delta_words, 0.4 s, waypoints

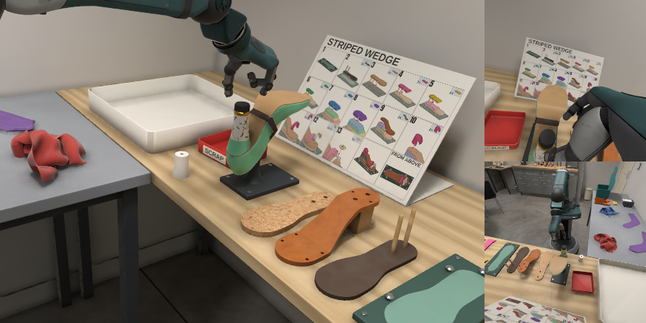R 32 296 923, -13 91 40, 95 0 31, 36, tips 15 12 125, 15 82 125, 6 44 75. Camera 1326, 3 44 90, 100 -8 0

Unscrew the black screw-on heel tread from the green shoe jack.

R left 3 down 22 away 10 ccw 1 close 10t501507500i500494500m500500500
